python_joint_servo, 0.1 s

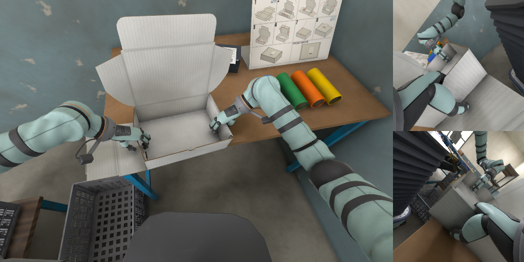R joints 44 24 -24 83 116 -108 -35, 466 -70 817, -4 16 -99, -30 94 17, 7, tips 13 31 104, 17 52 103, 4 50 105. L joints 27 69 -32 128 95 -66 0, 374 196 854, 0 0 -100, -36 93 0, 20, tips 12 -23 104, 18 -56 105, 4 -55 105. Torso joints 226. Base. Head 2 50. Camera 142 2 1335, 53 2 -85, 3 -100 0
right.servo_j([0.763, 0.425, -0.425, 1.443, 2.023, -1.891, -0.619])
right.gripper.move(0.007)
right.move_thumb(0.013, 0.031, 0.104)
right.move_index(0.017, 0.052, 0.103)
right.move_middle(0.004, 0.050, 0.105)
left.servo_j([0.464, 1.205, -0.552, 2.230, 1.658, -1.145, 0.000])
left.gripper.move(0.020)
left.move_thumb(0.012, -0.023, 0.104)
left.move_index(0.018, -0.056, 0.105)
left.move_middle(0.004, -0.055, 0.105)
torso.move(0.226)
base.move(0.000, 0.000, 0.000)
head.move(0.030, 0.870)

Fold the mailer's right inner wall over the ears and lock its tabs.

right.servo_j([0.775, 0.427, -0.452, 1.459, 1.989, -1.893, -0.585])
right.gripper.move(0.000)
right.move_thumb(0.016, 0.046, 0.098)
right.move_index(0.017, 0.052, 0.104)
right.move_middle(0.003, 0.049, 0.104)
left.servo_j([0.462, 1.203, -0.555, 2.246, 1.635, -1.145, 0.034])
left.gripper.move(0.012)
left.move_thumb(0.012, -0.026, 0.104)
left.move_index(0.018, -0.052, 0.105)
left.move_middle(0.004, -0.050, 0.105)
